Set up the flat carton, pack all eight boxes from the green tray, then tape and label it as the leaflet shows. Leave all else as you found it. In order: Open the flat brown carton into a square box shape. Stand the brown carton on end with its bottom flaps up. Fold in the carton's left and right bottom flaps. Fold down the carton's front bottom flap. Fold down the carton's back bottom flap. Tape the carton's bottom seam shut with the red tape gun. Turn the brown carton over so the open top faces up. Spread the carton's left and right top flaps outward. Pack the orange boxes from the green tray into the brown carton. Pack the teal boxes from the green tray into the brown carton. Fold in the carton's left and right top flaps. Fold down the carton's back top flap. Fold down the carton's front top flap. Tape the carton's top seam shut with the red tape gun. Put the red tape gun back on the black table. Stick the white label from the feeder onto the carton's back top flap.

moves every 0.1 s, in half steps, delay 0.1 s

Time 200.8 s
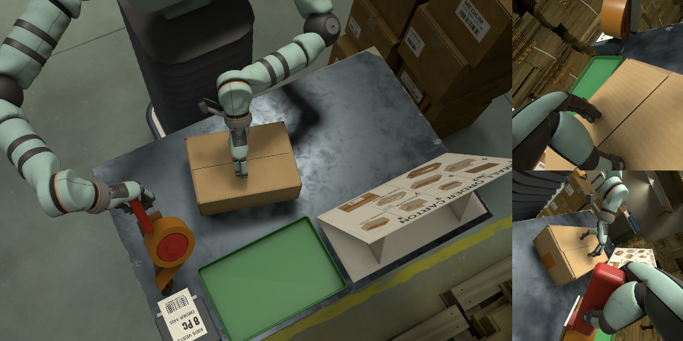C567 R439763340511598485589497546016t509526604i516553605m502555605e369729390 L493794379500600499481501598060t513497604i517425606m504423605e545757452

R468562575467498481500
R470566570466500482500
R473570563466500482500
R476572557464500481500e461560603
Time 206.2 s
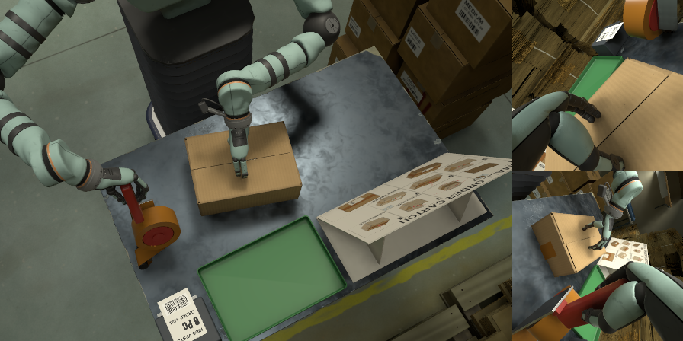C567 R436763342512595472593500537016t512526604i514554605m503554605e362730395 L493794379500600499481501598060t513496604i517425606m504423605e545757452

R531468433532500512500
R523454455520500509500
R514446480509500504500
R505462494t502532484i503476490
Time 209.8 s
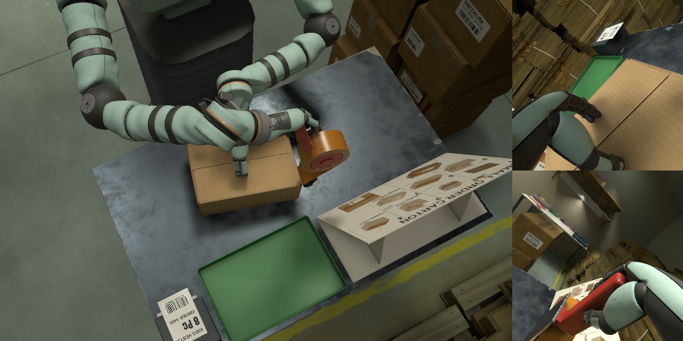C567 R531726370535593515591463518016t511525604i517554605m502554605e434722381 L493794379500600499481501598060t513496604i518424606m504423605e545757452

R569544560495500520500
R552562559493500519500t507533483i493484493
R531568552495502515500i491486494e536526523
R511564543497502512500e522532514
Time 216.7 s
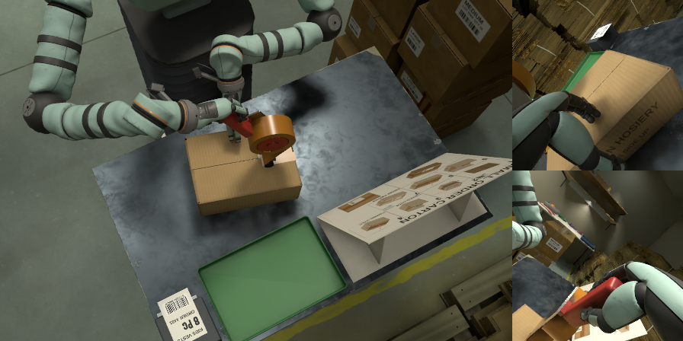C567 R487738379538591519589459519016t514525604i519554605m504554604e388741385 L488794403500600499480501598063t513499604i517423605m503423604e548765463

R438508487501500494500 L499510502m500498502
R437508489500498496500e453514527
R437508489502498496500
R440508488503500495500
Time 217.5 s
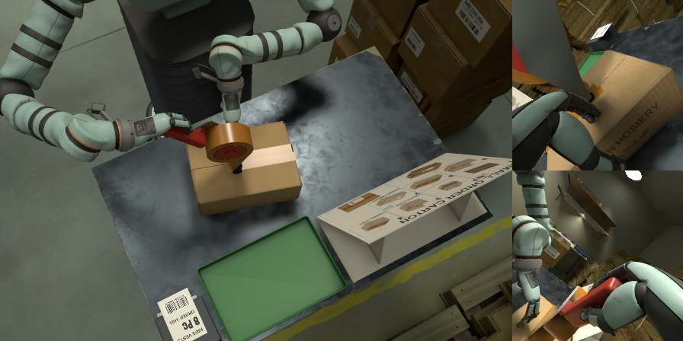C567 R459741373549585521583448518016t514525604i519554605m504554604e366745398 L488794403500600499480501598063t513499604i518422605m503423605e548765463

R439506489501498498500
R440508488502498496500
R441508489502500496500e473500525
R445506490501500498500e477500522 Lm501496503
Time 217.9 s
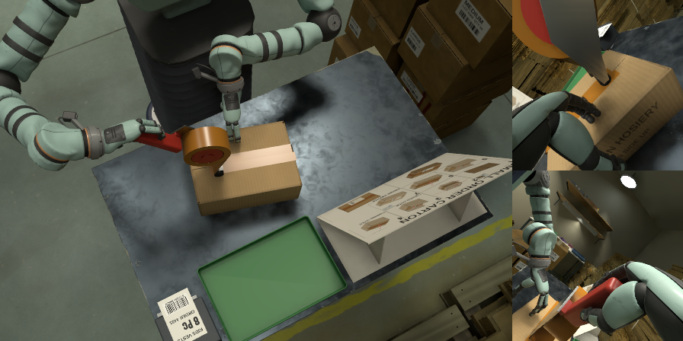C567 R446743370553582522581444518016t514526604i519554605m504554604e359746405 L488794403500600499480501598063t513499604i518422605m503423605e548765463

R451506491501500498500 Lm501495503
R458506492501500498500
R464506492503500499500
R470506493503500499500
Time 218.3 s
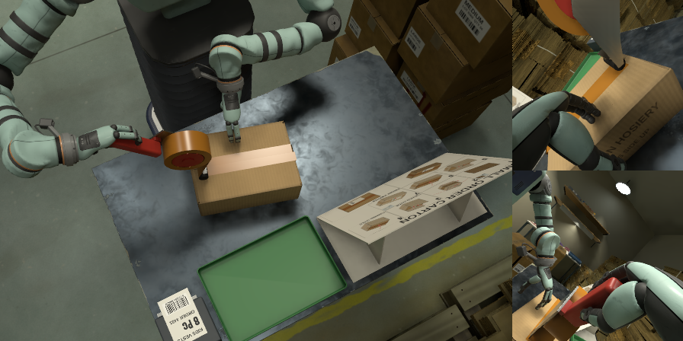C567 R435744368556580522578440517016t514526604i519554605m504554604e355746409 L488794403501600499480501598063t513499604i518422605m503423606e548765463

R482502496 Lm502495501
R496500498499498502500 Lm502494501
hold
hold
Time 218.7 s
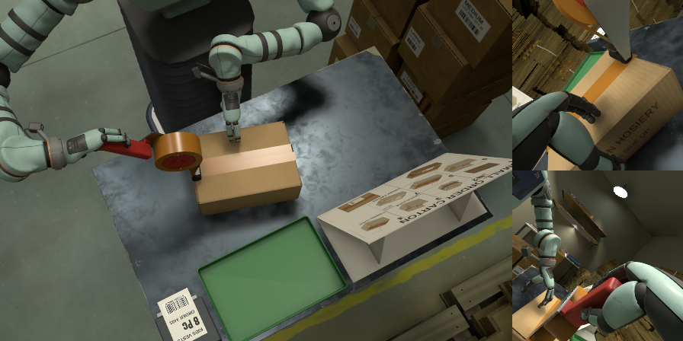C567 R432745367558578523577438518016t514526604i519554605m504554604e354745410 L488794403501600499480501598064t513499604i518422605m503423605e548765463

L502494486
L507478466
L515478434502502501500m500498500e499464464
L520488413498502499500m499503499e497458459
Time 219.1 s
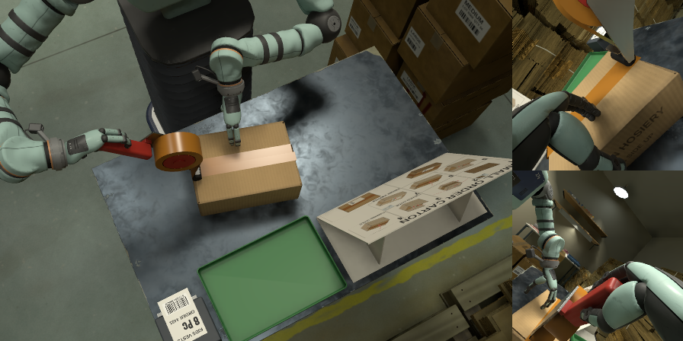C567 R432745367557579523577439517016t514526604i520554605m504554604e354745410 L489792398500600501481499598066t513499604i518422605m505418607e547761458

R502498505 L520500414497500501500m499504499e493466464
R499500506499502502500 L516510431497500501500e488476473
R485504504503502493500 L509516460m499502499
R472510503507502481500 L503520488
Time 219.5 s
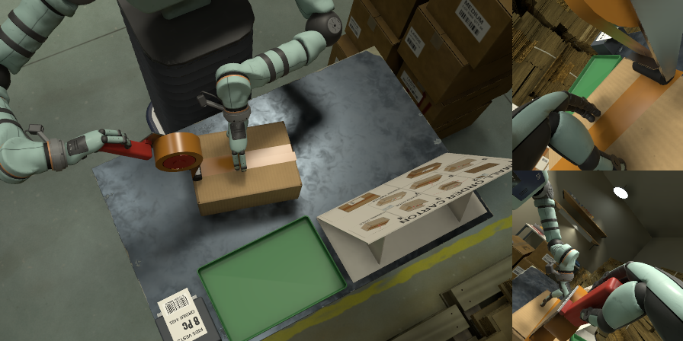C567 R431745367559578523576438517016t514525604i520554605m504554604e354746411 L493793380500600500481500598064t513499604i518422605m504421606e545756452

R464518501508502473500 L500516500
R460524497509502467500 Lm500499501
R459526492510502465500m500489495 Li500501500
R458522490509500467500
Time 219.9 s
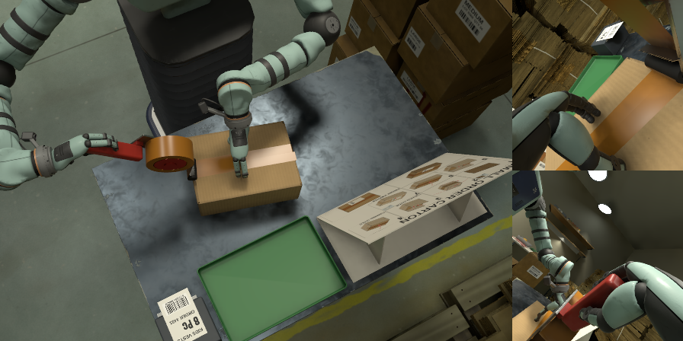C567 R424749367573564526563423512015t516525604i519554605m504553604e354752416 L493794379500600500481501598064t513499604i518422605m503423604e545756452

R458520492508500468500
R457520493506500472500i498475488 Lm500498501
R465530495506500478500e514520502 Li499500500
R479538497502500486500e516518499
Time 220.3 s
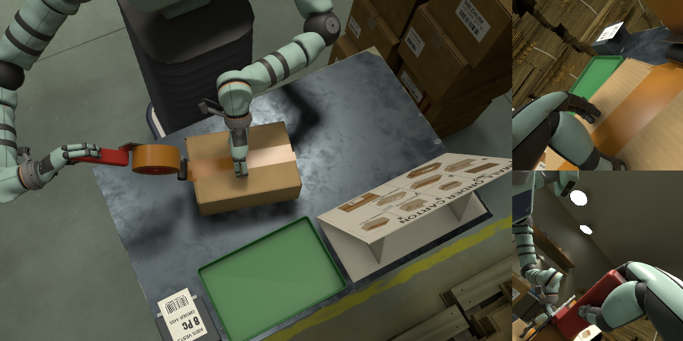C567 R415754365585544529544410506015t519526604i518555605m503552604e356757419 L493794379500600499481501598064t513500604i518423605m503424605e545756452

R499530502501500494500t498533483i502477490m501493497 Lt500499501m501497502
R515512505500500500500t494533483m501497499
R525496507t491532484 Lt501498501m501496502
R528488506t490532484 Li501500500
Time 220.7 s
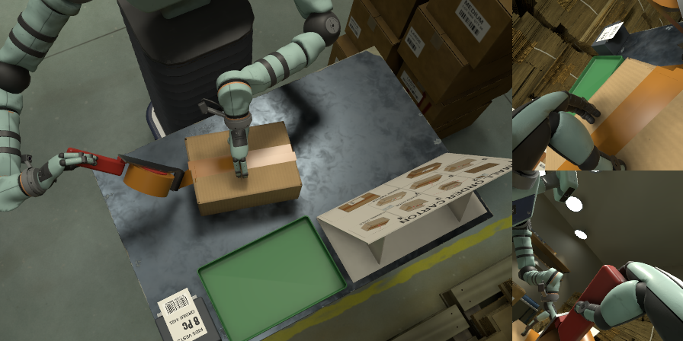C567 R414761365587540529540409505011t525527603i513553605m504547602e358761419 L493794379500600499481501598064t513500605i517422605m503424605e545756452

R522484504502500496500t489532483 Lm501495501
R516486503
R510490502500502496500t488532483i504477490
Lt500499500m501495501
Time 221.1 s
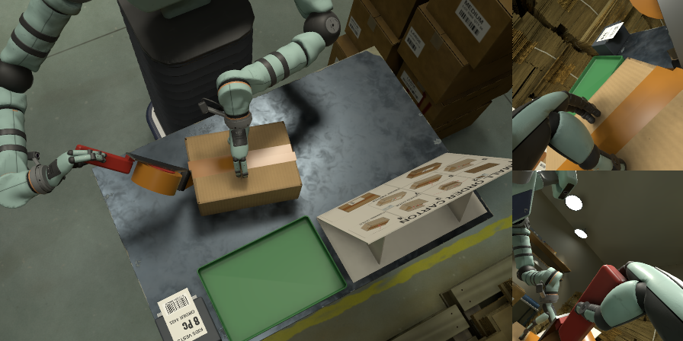C567 R418759365587540529540409504012t524526603i513553605m504548602e359762420 L493794379501600499481501598063t513499605i518423605m503423605e545756452

Rt487533482i504478490m500498499
hold
Rt487534482m500498499 Lm501494501
R494496499t488534482i504477489m501497499 Lt501499499
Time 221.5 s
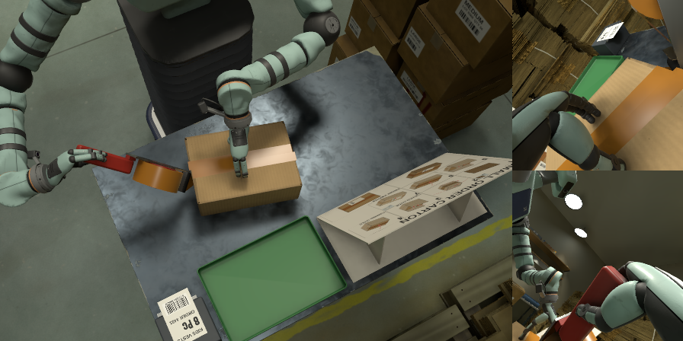C567 R418759365587540529541409504013t520525604i513553605m503549603e359761420 L493794379501600499481501598063t513499605i518423605m503423605e545756452

R486496498
R482496496t491534482m501494498
R480496495t496533483i501478490m500491496 Lm501494501
R488496497t505532485i500482492m500488494
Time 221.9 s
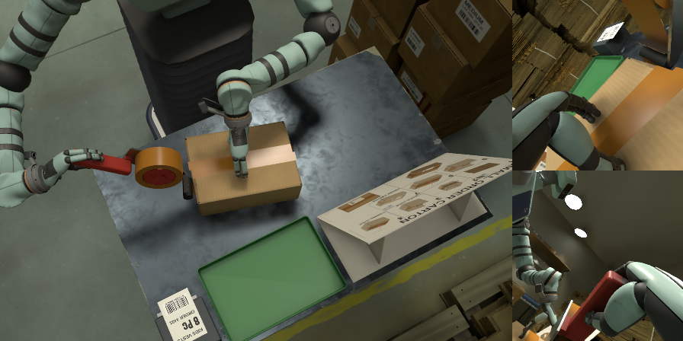C567 R415759365587540529540409504014t500526602i517550604m505555605e358760419 L493794379501600498481502598064t513499604i518423605m504423605e545756452

Rt513531487i499488495m499487494 Lt500499501m501494501
R502496501t518531488i499494498
Rt521532488
R502496501503498495500t521533486i499492496
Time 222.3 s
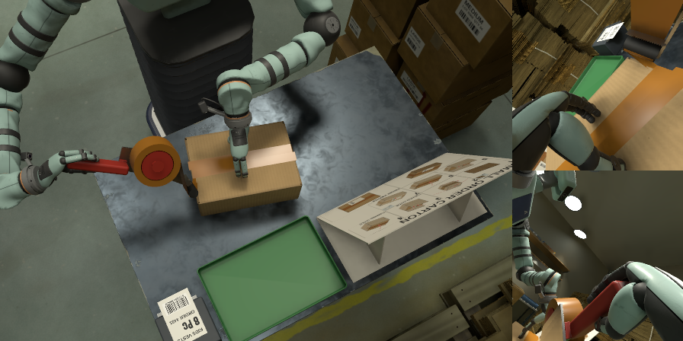C567 R413759365587539529540408504010t494526600i517544602m504554605e358760419 L493794379501600499481501598064t513499604i518423605m504423605e545756452

R498500499504494495500t520534485
R497502497506490496500t518533485i499487494 Lm501493501
R496504494508486497500t517534484i500484493
R495504496508484497500
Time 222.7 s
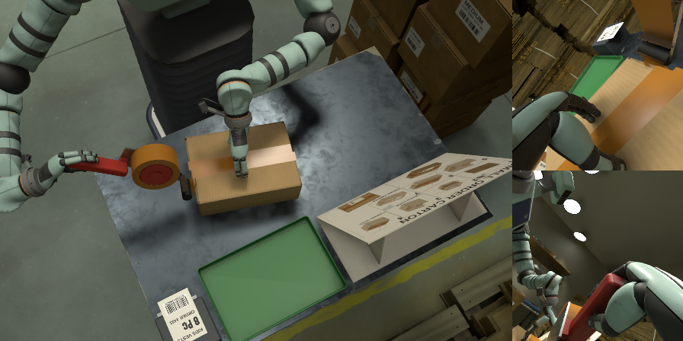C567 R413760364586537535538408503015t505524603i519551605m503554605e359759415 L493794379501600499481501598063t513499605i518423605m504423605e545756452

R495504496510484498500
R495506496509484500500
R497506497509484500500t511535483i496482491m500490495
R497504497507486499500 Lm500492500
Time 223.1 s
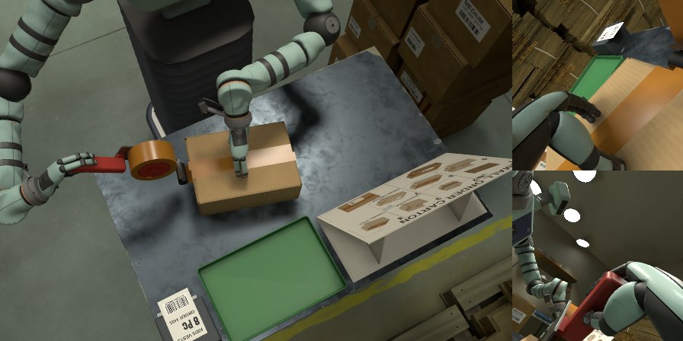C567 R411762364581535548539408502016t509524604i521551605m503553605e362756409 L493794379501600499481501598064t513499605i518423605m504423605e545756452

hold
R502496501502498496500
Rt501536482i502478491m501497499
hold
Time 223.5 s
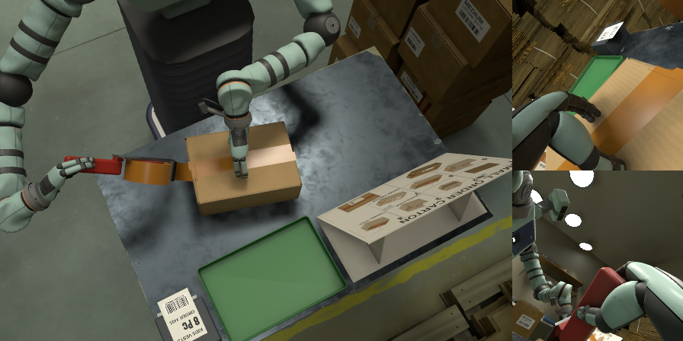C567 R411763363578533553539408501013t522524604i514553605m503547602e363755407 L493794379500600499481501598065t512499605i518423605m503421605e545756452

Rt494535482i504478490m501500500 Lt501499500m501494501
R502496501
R502496501501500498500t492534482i504477489 Lm501495501
R504498502t491534482
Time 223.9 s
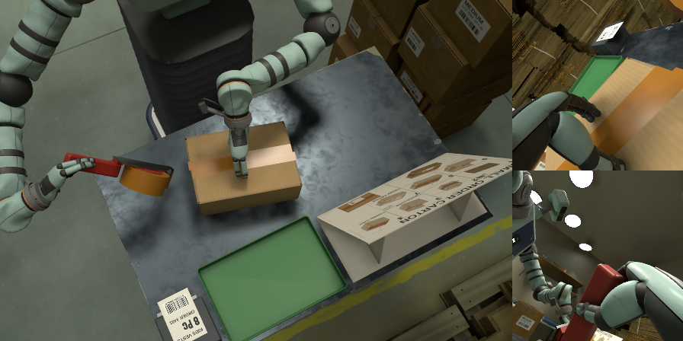C567 R411763363578533553539408501013t523525604i513554605m504548602e364755407 L493794379500600499481501598065t512499604i518423605m504421605e545756452

R507498503t490534482i504476489m500499500
R510496502501498498500
R514494502500498500500t492534482i501476489m500497499
R522490504499500502500 Lm500496502
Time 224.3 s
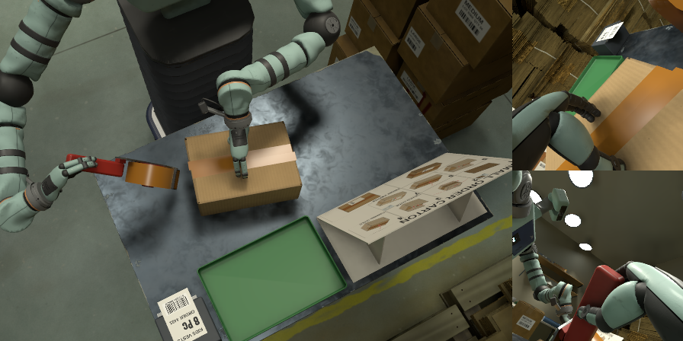C567 R412763363578534553539408501015t517525604i515554605m503550603e364755407 L493794379500600499481501598065t512499604i518423605m504421605e545756452

R525486507499502502500
R523484506503502499500t496534483i499477490m500494498
R520484505504502495500i498478490m500491496
R518486504 Lt501498501m500497501
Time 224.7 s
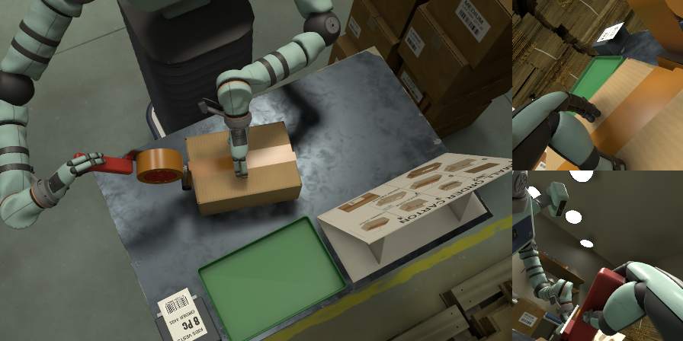C567 R416761364577536553542409500016t510524604i519553605m504553605e364757409 L493794379501600498481502598065t512499604i518423605m504421606e545756452

R514490502503502495500
R510494502 Lt502498501
Rt501535483m501494498
hold
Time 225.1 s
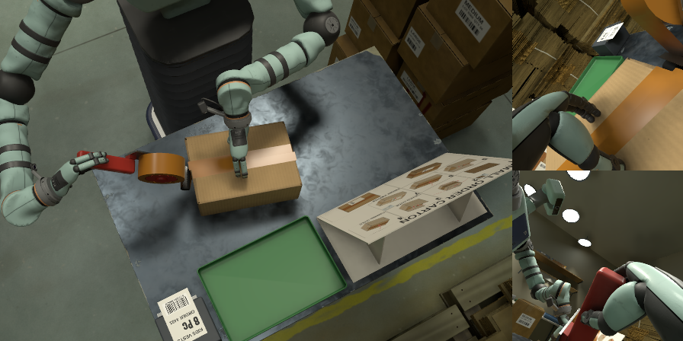C567 R418759365577535553543410498016t511523604i517553605m503551604e364757409 L493794379501600499481501598064t512499605i518423605m503421606e545756452

hold
R503504503503502488500 Lt502499500m501498501
R500510504504502486500
R500518504504500486500
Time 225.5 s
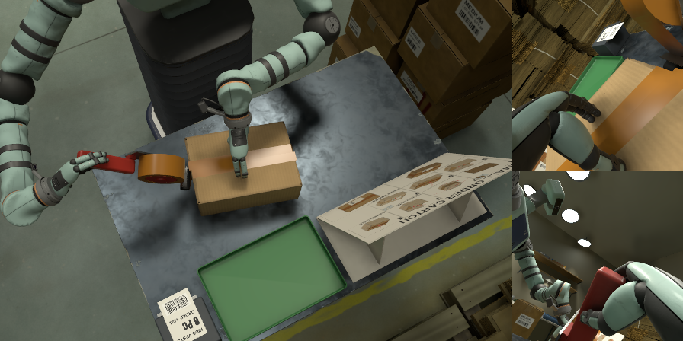C567 R418760365578534553541409498016t513523604i517553605m504551604e364758410 L493794379501600499481501598064t512499605i518423605m503421606e545756452

R501522503501500487500 Lt502498500
R503524503
R503522503502500490500 Lt503498500m501498500
hold
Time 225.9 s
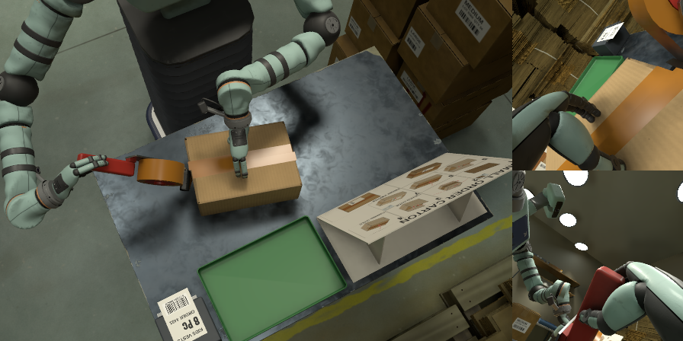C567 R417765365580531552538407497016t514523604i517553605m504550604e365759410 L493794379501600499481502598065t512499604i518423605m503422606e545756452

R505502503
Lm500499501
hold
R505494503500498496500
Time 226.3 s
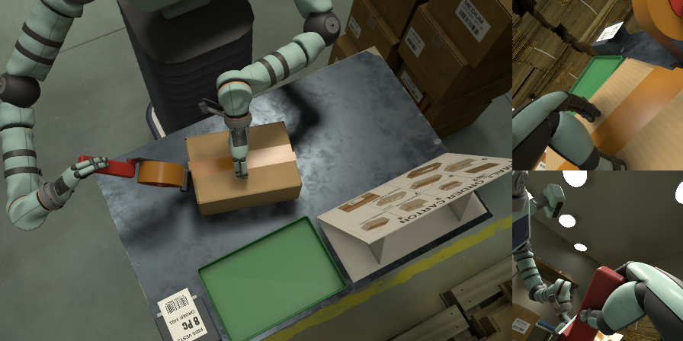C567 R417767365580529553537407496016t514523604i517553605m504550604e366760409 L493794379501600499481501598065t513500604i518423605m504422605e545756452

R502486501496494500500
R499476497490490508500
R495466496486488516500 Lt502497500
R494460493484486521500e493462477 Lm500500501
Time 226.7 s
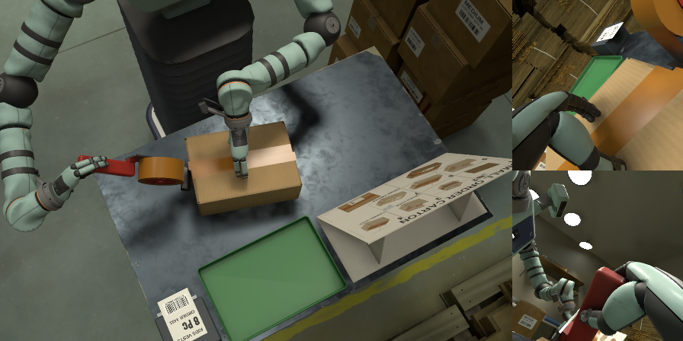C567 R417764364575538555544410503016t511524604i517553605m504552605e364754406 L493794379500600499481501598065t513500604i518423605m504422605e545756452

R502460492485492524500 L500514504500500500500
R510458492486500526500 Lt502497501
R516460490487506527500 Lm500500502
R521460488489510528500m500491496 Lt502496501
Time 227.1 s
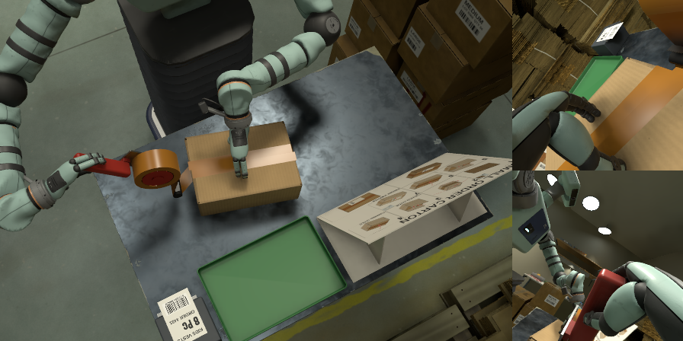C567 R417757362562559552561423515016t507524603i518553605m504553605e362747403 L493794379501600499481501598065t513500604i518423605m504422605e545756452

R523458489489512528500
R526460488488512530500t508534484
R533468482487508529500 Lm500500501
R539478474484504526500t511534484i499481491m500489495
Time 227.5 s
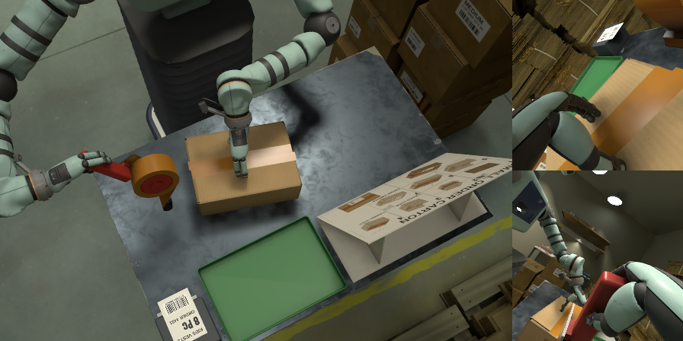C567 R422750359548577541580442516015t504525603i518552605m504554605e361741401 L493794379501600498481502598065t513499604i518423605m504422606e545756452

R545486464482498525500
R552492458479492526500 Lm500501501
R555494457478490525500t511534483
R552496458478490525500
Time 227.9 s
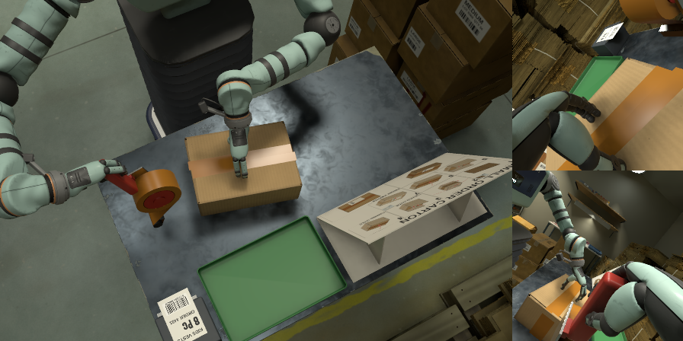C567 R430749352532589532588460524015t506525603i518552605m504554605e367735393 L493794379501600499481502598065t513500604i518423605m503422605e545756452

R545496464481492522500 Lt502495501
R537496473485494517500t512534483
R522496486491496511500
hold
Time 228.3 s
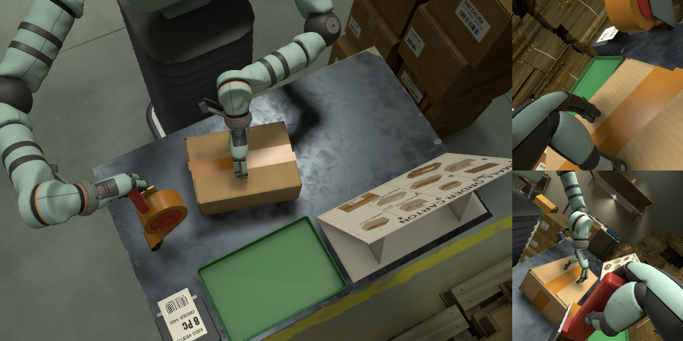C567 R440749343512597520592481534016t508525603i518552605m504554605e379727384 L493794379501600499481501598065t513500605i518423605m504422605e545756452

R502494501
hold
R502498496498500499500
R507510475496496500500 Lt502495500m500501500
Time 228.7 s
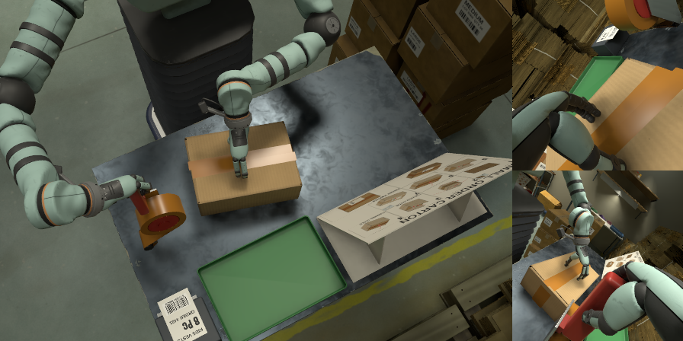C567 R440749342512597520592482535016t511525604i518553605m504554605e380726384 L493794379501600499481501598065t513499605i518423605m503422605e545756452

R514520451494492499500
R515526448494492499500
R510530458493494501500t508534483i499479491 Lm500502501
R501528489490496498500
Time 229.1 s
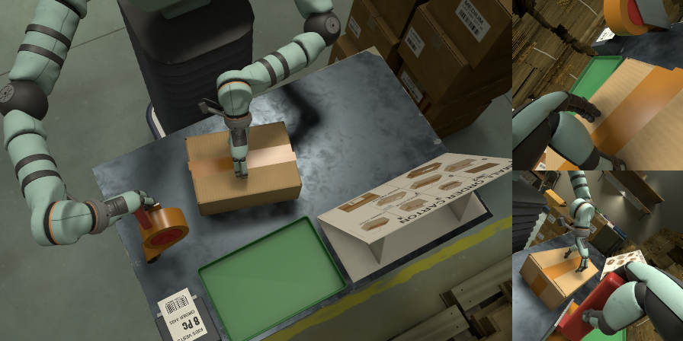C567 R443755333511598517590483540016t512525604i518553605m503553605e392723379 L493794379500600499481501598065t513500604i518423605m503422605e545756452

R488524521485500493500 Lt502494501
R472520551477502487500e408560546 Lt501493501
R462518573468500483500
R461524581464500481500
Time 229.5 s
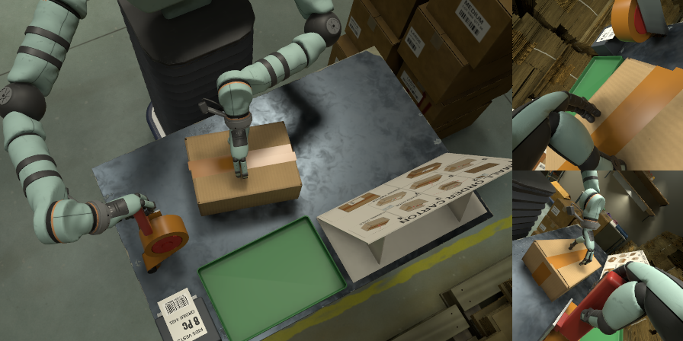C567 R439761338517599502589484543016t513525604i520553605m503553605e374734389 L493794379501600499481501598065t513500604i518423605m503422605e545756452

R462530582465500480500
R465538576465498480500
R467546573465498480500e432558605 Lm500503501
R470552565465500480500e447562610
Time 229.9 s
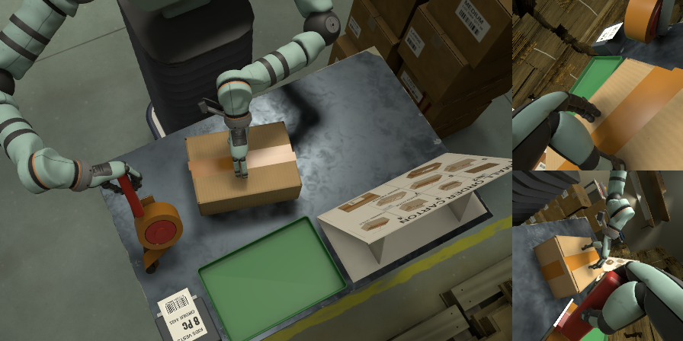C567 R431769354530592475586485548016t513525604i520553605m504554605e354746410 L493794379500600499481501598064t512499604i518423605m503421605e545756452

R472558560464500481500e462558612
R476564553464500483500e477556613
R478570547465500484500e491554610 Lm500504501
R482580544466502487500t509534482i497478490e505554610
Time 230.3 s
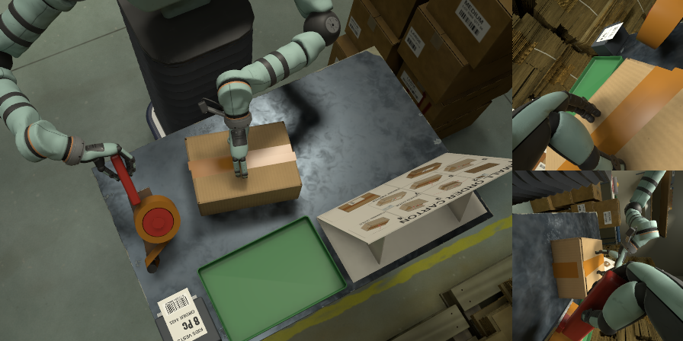C567 R426780365540579453585487551016t512525604i520553605m504554605e349756429 L493794379501600499481501598064t512499604i518423605m503421605e545756452

R483588541465504490500e517552607 Lt502494500m501504501
R488596532468504494500
R491600524474504495500
R495590515481504498500 Lt502494501m500505501
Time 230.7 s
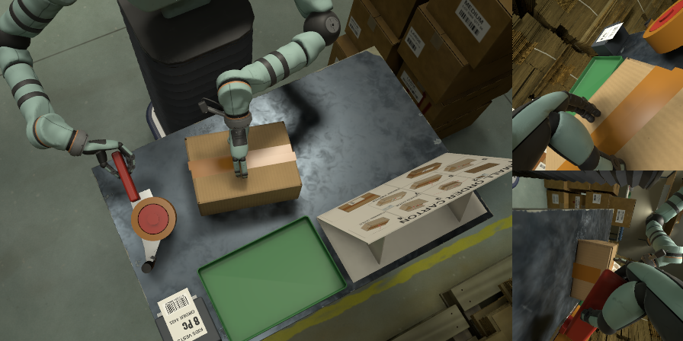C567 R422799373545560434585494552015t514525604i514554605m503553604e352767452 L493794379501600499481501598064t513499604i518423605m503421605e545756452

R498572508491504500500 L501514503
R501540503497502501500
Rt505534483m500492497
Lm500506500
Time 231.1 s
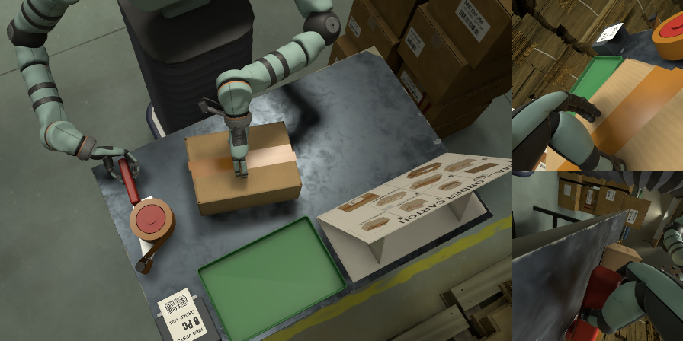C567 R421815375544552427586498550015t514525604i514553605m503553604e358773459 L493794379501600499481501598064t513499605i518423605m503421605e545756452

hold
hold
hold
R501496498
R502496496
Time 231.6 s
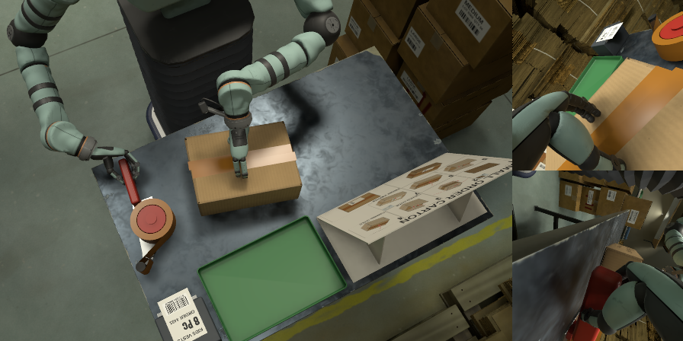C567 R421815375544553427586498550015t513525604i514553605m502553604e358773458 L493794379501600499481501598065t513499605i518423605m503422605e545756452

hold
hold
R502496501t505534483i503477490 Lm501506501
hold
